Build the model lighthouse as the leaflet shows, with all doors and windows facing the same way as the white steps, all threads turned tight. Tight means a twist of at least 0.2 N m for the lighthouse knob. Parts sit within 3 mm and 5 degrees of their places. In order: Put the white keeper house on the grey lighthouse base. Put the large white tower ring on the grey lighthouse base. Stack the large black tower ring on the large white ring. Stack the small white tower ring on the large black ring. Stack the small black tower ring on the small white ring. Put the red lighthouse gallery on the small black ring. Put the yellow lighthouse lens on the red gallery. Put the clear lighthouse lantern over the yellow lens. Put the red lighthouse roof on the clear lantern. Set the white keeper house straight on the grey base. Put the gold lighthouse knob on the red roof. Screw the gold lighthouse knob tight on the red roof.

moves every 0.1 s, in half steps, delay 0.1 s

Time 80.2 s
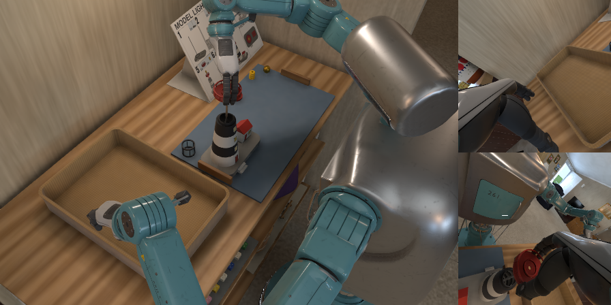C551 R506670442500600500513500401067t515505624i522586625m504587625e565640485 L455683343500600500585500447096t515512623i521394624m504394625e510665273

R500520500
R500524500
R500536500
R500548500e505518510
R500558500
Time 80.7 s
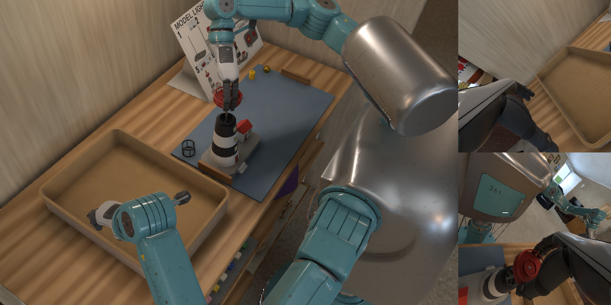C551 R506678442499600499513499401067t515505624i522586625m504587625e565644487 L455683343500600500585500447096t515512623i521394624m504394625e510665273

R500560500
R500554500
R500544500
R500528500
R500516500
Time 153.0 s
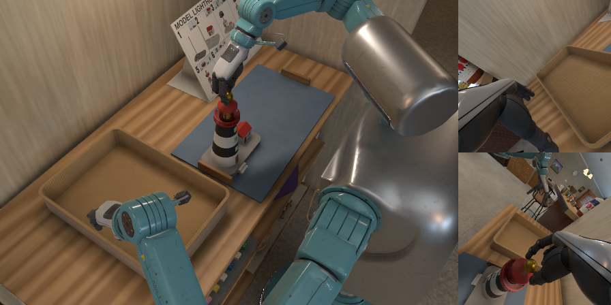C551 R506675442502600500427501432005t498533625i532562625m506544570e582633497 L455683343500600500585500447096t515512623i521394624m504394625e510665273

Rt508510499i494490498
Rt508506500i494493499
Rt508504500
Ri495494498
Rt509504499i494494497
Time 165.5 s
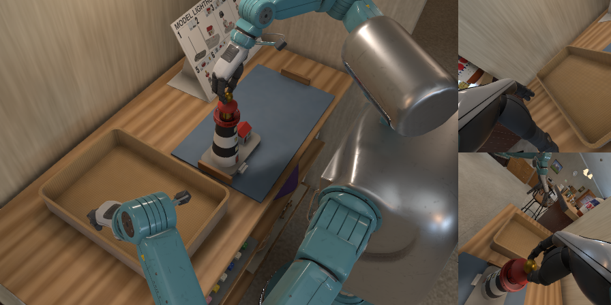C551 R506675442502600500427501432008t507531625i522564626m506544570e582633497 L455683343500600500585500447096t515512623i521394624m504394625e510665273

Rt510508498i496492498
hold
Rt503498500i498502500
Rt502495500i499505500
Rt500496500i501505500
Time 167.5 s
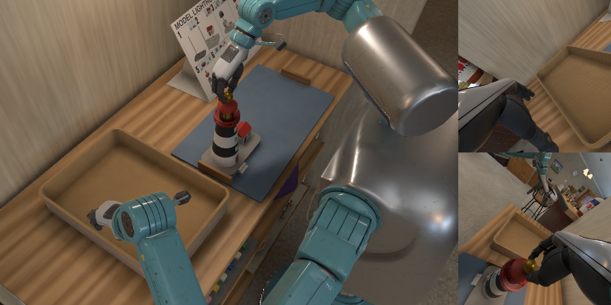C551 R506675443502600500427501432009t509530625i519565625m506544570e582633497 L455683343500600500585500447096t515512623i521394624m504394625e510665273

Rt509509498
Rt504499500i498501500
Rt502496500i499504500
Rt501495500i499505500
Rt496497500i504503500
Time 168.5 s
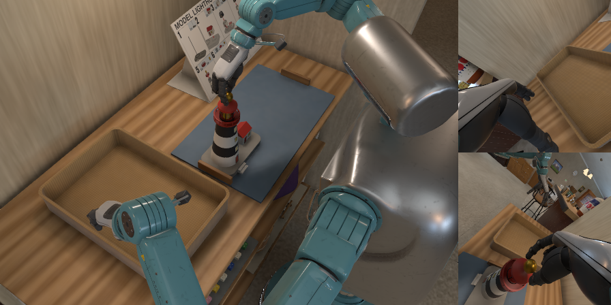C551 R506675442502600500427501432009t498530625i531564626m506544570e582633497 L455683343500600500585500447096t515512623i521394624m504394625e510665273

Rt508510499i494490498
Rt508506500
Rt508504500i495494498
Ri495494498
Rt509504499i494495497
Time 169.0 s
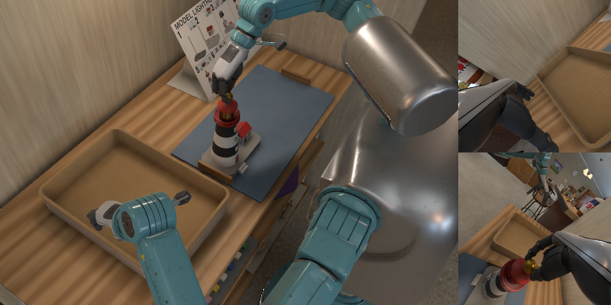C551 R506675442502600500427501432002t502536625i528561626m506544570e582633497 L455683343500600500585500447096t515512623i521394624m504394625e510665273

Rt510504498i493495497
Rt511505498i492495497
Rt512506498i493494498
Rt511507498i494492498
Rt509508497i496492498
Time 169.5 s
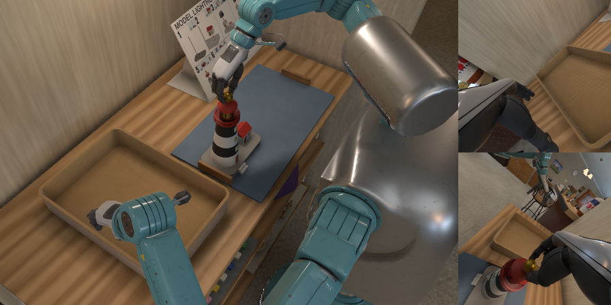C551 R506675443502600500427501432009t510530625i519565625m506544570e582633497 L455683343500600500585500447096t515512623i521394624m504394625e510665273

Rt504499500i497500500
Rt503497500i499503500
Rt502496500i499505500
Rt499497500i502504500
Rt492499500i508501500
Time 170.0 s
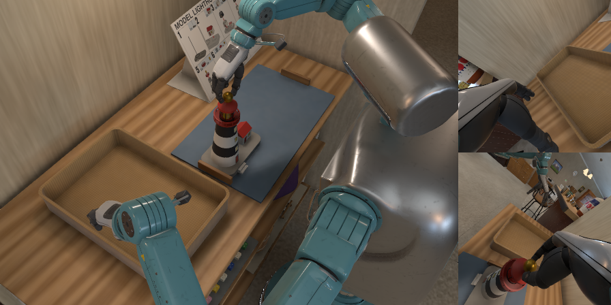C551 R506675442502600500427501432016t515526625i515570626m506544570e582633497 L455683343500600500585500447096t515512623i521394624m504394625e510665273

Rt485504500i514496500
Rt484508500i515492500
Rt490509499i509492499
Rt499509499i501491499
Rt506510499i495491498
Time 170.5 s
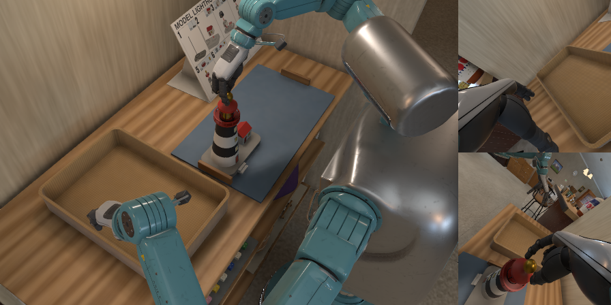C551 R506675442502600500427501432004t498534624i531561625m506544570e582633497 L455683343500600500585500447096t515512623i521394624m504394625e510665273

Rt508510499i494491498
Rt508505500i495494498
Rt508504500i495494498
Rt509503500i495494498
Rt510504499i494495498
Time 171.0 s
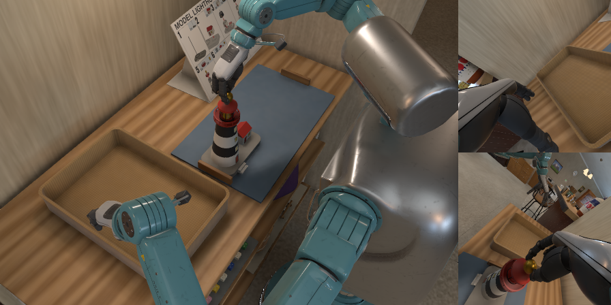C551 R506675442502600500427501432002t502535625i527561626m506544570e582633497 L455683343500600500585500447096t515512623i521394624m504394625e510665273

Rt510504498i493494497
Rt511505498i493494497
Rt511507497i493493497
Rt510508498i495492498
Rt508509498
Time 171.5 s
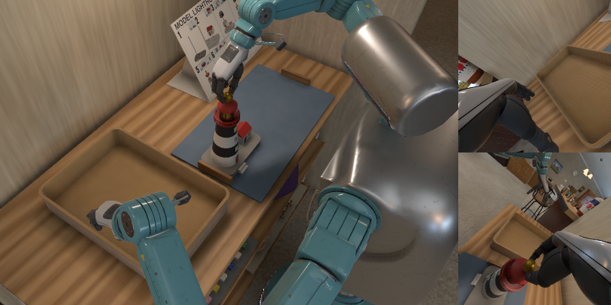C551 R506675443502600500427501432010t511530624i517565625m506544570e582633497 L455683343500600500585500447096t515512623i521394624m504394625e510665273

Rt504498500i499502500
Rt502495500i499505500
Rt501495500i500505500
Rt495498500i505503500
Rt487502500i511498500
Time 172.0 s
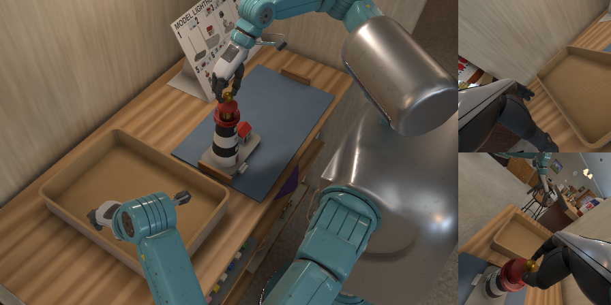C551 R506675442502600500427501432017t514525625i516570626m506544570e582633497 L455683343500600500585500447096t515512623i521394624m504394625e510665273

Rt484507500i515493500
Rt487509500i512491500
Rt496509499i505492499
Rt504510499i498491498
R500502500t508510499i494490498
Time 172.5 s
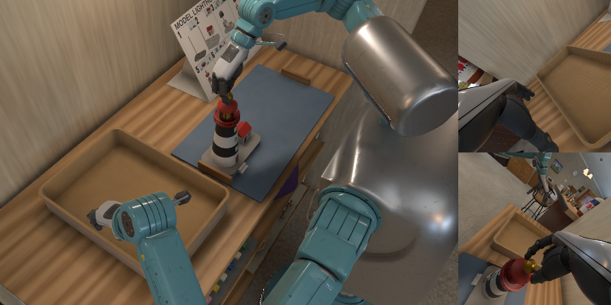C551 R506675442502600500427501432003t499534625i531561625m506544570e582633497 L455683343500600500585500447096t515512623i521394624m504394625e510665273

Rt508505500i495493498
Ri495494498
Rt508504500i495495498
Rt509504499i494495498
Rt510504499i493495498
Rt512505498i493494497
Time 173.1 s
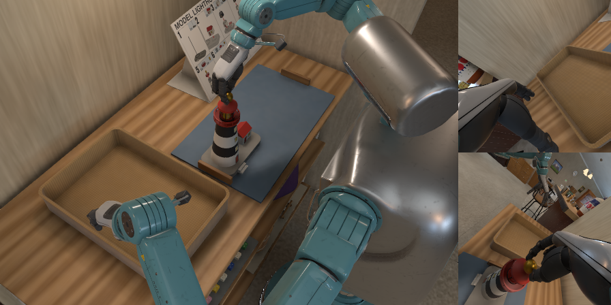C551 R506675442502600500427501432004t503535625i527562626m506544570e582633497 L455683343500600500585500447096t515512623i521394624m504394625e510665273

Rt512506497i493493497
Rt511507497i494492497
Rt509508498i496492498
Rt504499500i497501500
Rt503497500i499504500
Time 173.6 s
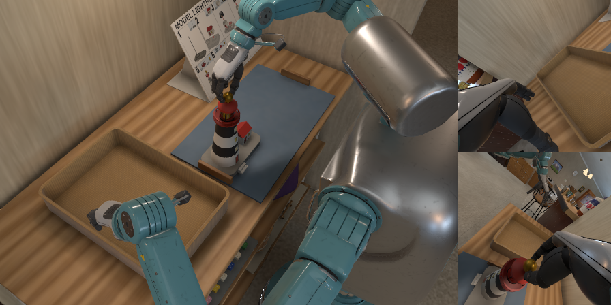C551 R506675443502600500427501432010t513530624i516565625m506544570e582633497 L455683343500600500585500447096t515512623i521394624m504394625e510665273

Rt502496500i500505500
Rt498497500i503503500
Rt490500500i509500500
Rt484505500i514495500
Rt484508500i514492500
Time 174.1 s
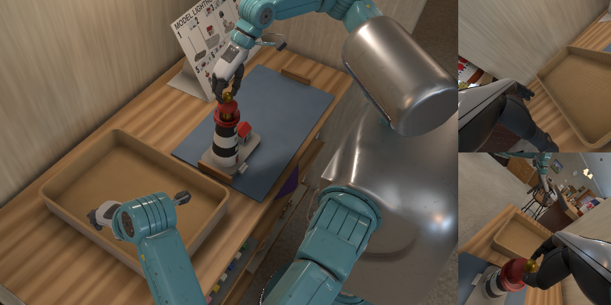C551 R506675442502600500427501432017t512525625i518570625m506544570e582633497 L455683343500600500585500447096t515512623i521394624m504394625e510665273

Rt492509500i508492500
Rt501509500i500491499
Rt508510499i495490498
Rt508509499i494491498
Rt508505499i495494498
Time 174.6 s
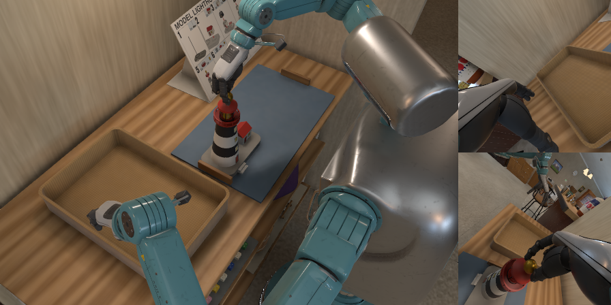C551 R506675442502600500427501432000t501537625i530559625m506544570e582633497 L455683343500600500585500447096t515512623i521394624m504394625e510665273

Rt508504500i495494498
Rt509503499i494495497
Rt510504499i494495497
Rt511505498i493495497
Rt511506498i493494498
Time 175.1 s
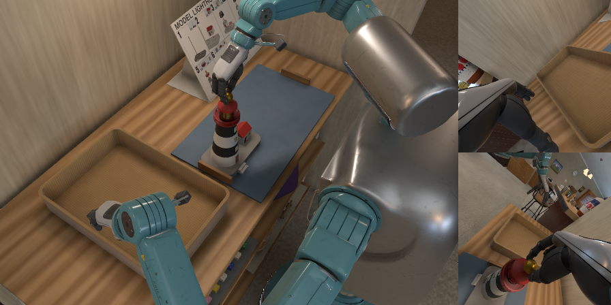C551 R506675442502600500427501432006t505533625i524563625m506544570e582633497 L455683343500600500585500447096t515512623i521394624m504394625e510665273

Rt511507498i493493498
Rt509508498
Rt508509497
Rt503498500i498502500
Rt502495500i499505500
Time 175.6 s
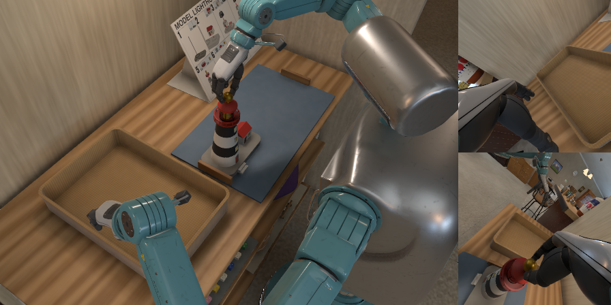C551 R506675443502600500427501432010t514530625i516566625m506544570e582633497 L455683343500600500585500447096t515512623i521394624m504394625e510665273

Rt499496500i500505500
Rt493498500i506502500
Rt487503500i513497500
Rt484507500i515493500
Rt489509499i511492499
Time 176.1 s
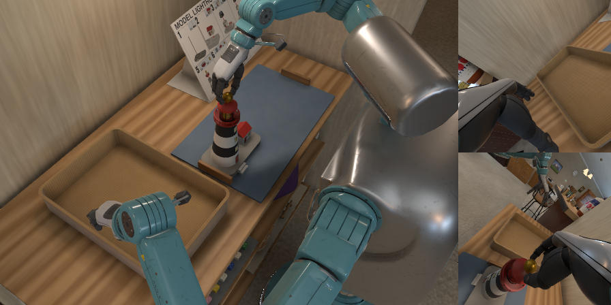C551 R506675442502600500427501432015t506527625i524568626m506544570e582633497 L455683343500600500585500447096t515512623i521394624m504394625e510665273

Rt497509499i503492499
Rt505510499i497491498
Rt508510499i494490498
Rt508505500i495493499
Rt508504500i495494499
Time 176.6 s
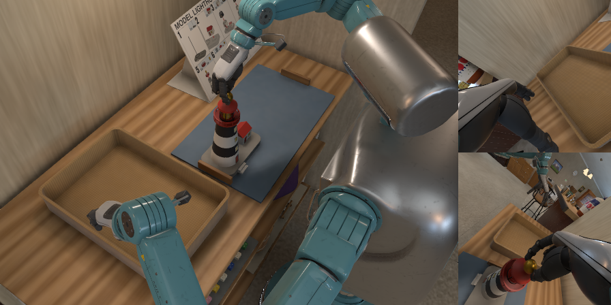C551 R506675442502600500427501432000t501537624i529560625m506544570e582633497 L455683343500600500585500447096t515512623i521394624m504394625e510665273

Rt509504500i495494498
Rt509504499i494495497
Rt510504498i493495497
Rt511505498i492494497
Rt511506498i493493498
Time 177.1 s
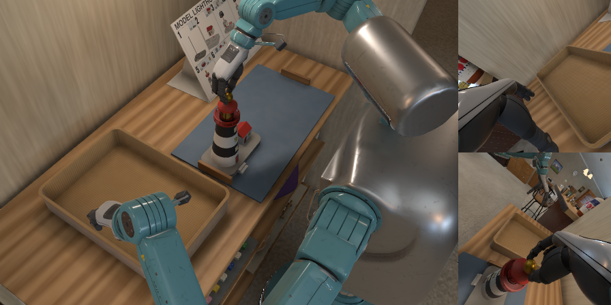C551 R506675442502600500427501432007t506532624i523564625m506544570e582633497 L455683343500600500585500447096t515512623i521394624m504394625e510665273

Rt511508498i495492498
hold
Rt504499500i498501500
Rt503496500i499504500
Rt501495500i499505500
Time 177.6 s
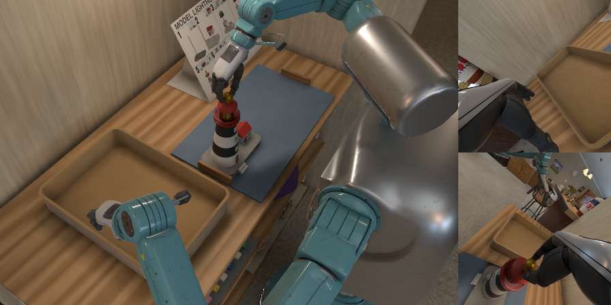C551 R506675443502600500427501432011t514529625i515566626m506544570e582633497 L455683343500600500585500447096t515512623i521394624m504394625e510665273

Rt496497499i504503499
Rt488501500i510499500
Rt484506500i515494500
Rt486508500i513492500
Rt494509499i506492499
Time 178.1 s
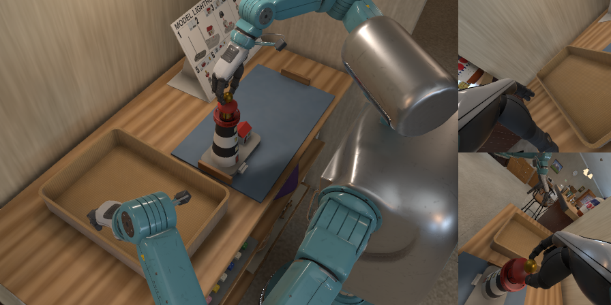C551 R506675442502600500427501432013t502528625i528567626m506544570e582633497 L455683343500600500585500447096t515512623i521394624m504394625e510665273

Rt503510499i499491499
Rt508511499i495490498
Rt509506500i495493498
Ri495494498
Rt508504500i495494498
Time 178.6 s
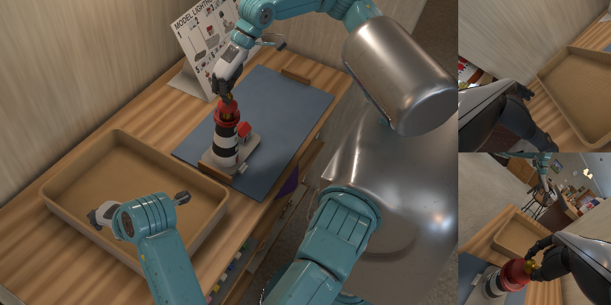C551 R506675442502600500427501432000t501537624i530560625m506544570e582633497 L455683343500600500585500447096t515512623i521394624m504394625e510665273

Rt509504499i494495498
Rt510504498i493495497
Rt511505498i492495497
Rt511506498i493493498
Rt511507498i494492498
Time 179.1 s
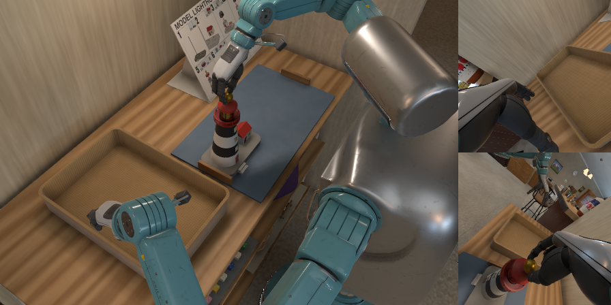C551 R506675442502600500427501432007t506532624i522564625m506544570e582633497 L455683343500600500585500447096t515512623i521394624m504394625e510665273

hold
Rt505499500i497501500
Rt503497500i499503500
Rt502496500i499505500
Rt499497499i502504499
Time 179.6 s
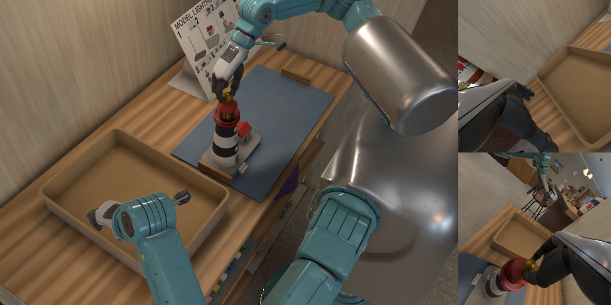C551 R506675443502600500427501432013t514528625i515567626m506544570e582633497 L455683343500600500585500447096t515512623i521394624m504394625e510665273

Rt492499500i508501500
Rt485504500i513496500
Rt484508500i514492500
Rt490509499i509492499
Rt499510499i502492499
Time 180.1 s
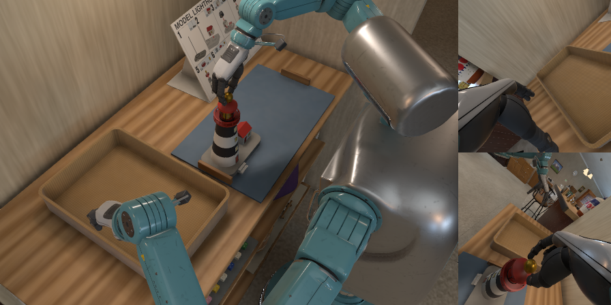C551 R506675442502600500427501432010t499530625i530565626m506544570e582633497 L455683343500600500585500447096t515512623i521394624m504394625e510665273

Rt506510499i496491498
Rt508509499i494490498
Rt508504500i495493498
Ri495494498
Rt509503500i495495498
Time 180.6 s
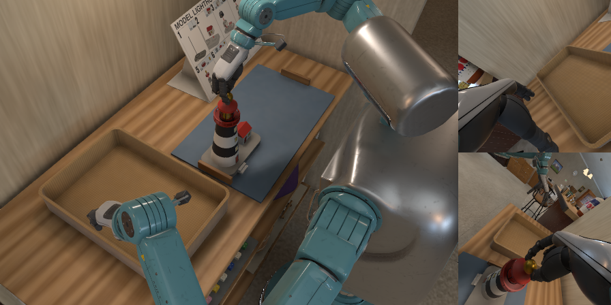C551 R506675442502600500427501432001t501536624i529560625m506544570e582633497 L455683343500600500585500447096t515512623i521394624m504394625e510665273

Rt510504499i494495498
Rt511504498i493495497
Rt511505498i492494497
Rt511507498i493493498
Rt510508498i495492498
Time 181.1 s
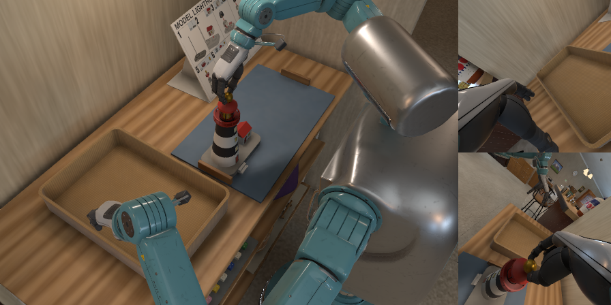C551 R506675442502600500427501432009t509531624i520565625m506544570e582633497 L455683343500600500585500447096t515512623i521394624m504394625e510665273

hold
Rt504498500i498502500
Rt502495500i499505500
Rt501496500
Rt495498500i505503500
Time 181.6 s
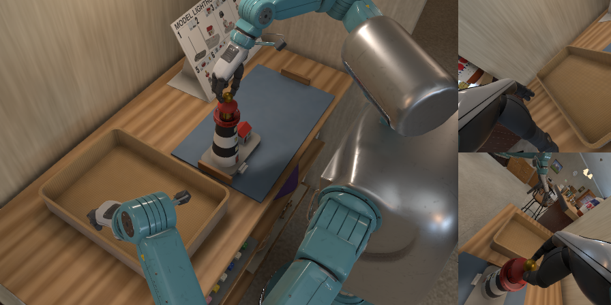C551 R506675443502600500427501432014t515527625i515567626m506544570e582633497 L455683343500600500585500447096t515512623i521394624m504394625e510665273

Rt488502500i512498500
Rt483507500i515493500
Rt487509499i512491499
Rt495509499i504492499
Rt504510499i498491499
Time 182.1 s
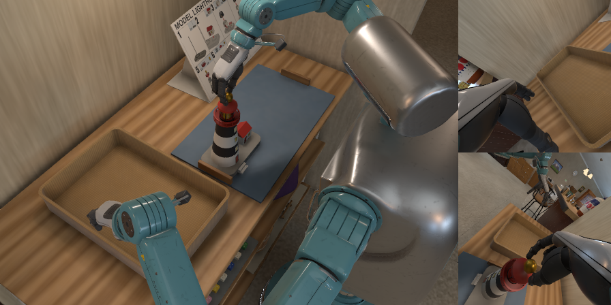C551 R506675442502600500427501432007t498532625i531563625m506544570e582633497 L455683343500600500585500447096t515512623i521394624m504394625e510665273

Rt508510499i494491498
Rt509505500
Ri495494498
Rt508503500i495494498
Rt509504499i494495498
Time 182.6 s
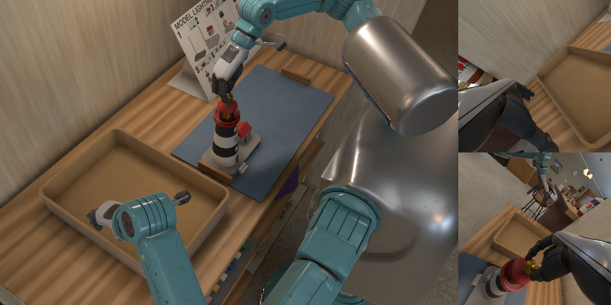C551 R506675442502600500427501432002t502536625i528561626m506544570e582633497 L455683343500600500585500447096t515512623i521394624m504394625e510665273

Rt510504498i493495497
Rt511505498i493494497
Rt511506498i493493498
Rt511508498i495492498
Ri497492498
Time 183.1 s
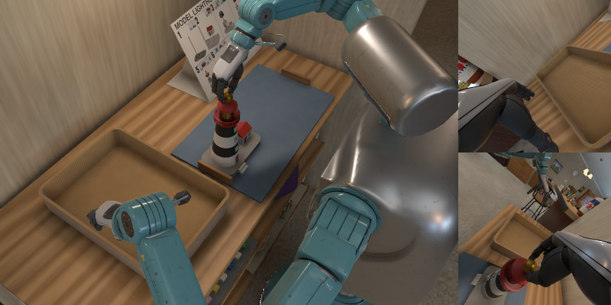C551 R506675442502600500427501432010t510530625i518565626m506544570e582633497 L455683343500600500585500447096t515512623i521394624m504394625e510665273

Rt505499500i498501500
Rt503496500i499504500
Rt502495500i499505500
Rt497497499i502503499
Rt490500500i509500500
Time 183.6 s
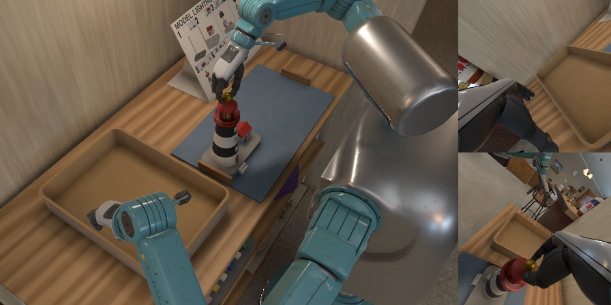C551 R506675442502600500427501432015t516526625i515569626m506544570e582633497 L455683343500600500585500447096t515512623i521394624m504394625e510665273

Rt484505500i514495500
Rt485509500i514492500
Rt492509499i508492499
Rt501510499i500492499
Rt507510499i495491498
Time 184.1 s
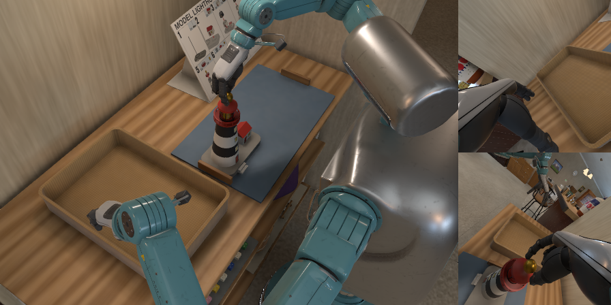C551 R506675442502600500427501432005t498533624i532562625m506544570e582633497 L455683343500600500585500447096t515512623i521394624m504394625e510665273

Rt508509499i494491498
Rt507504500i495494498
Rt508504500i495494498
Rt509503500i495495498
Rt510504499i494495498
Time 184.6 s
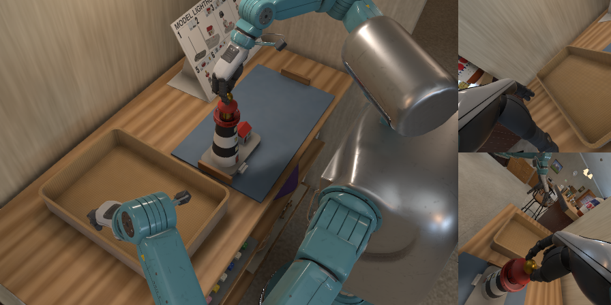C551 R506675442502600500427501432002t502535625i527561626m506544570e582633497 L455683343500600500585500447096t515512623i521394624m504394625e510665273

Rt511504498i493494497
Rt511506498i493494498
Rt511507497i494493497
Rt510508498i496492498
hold
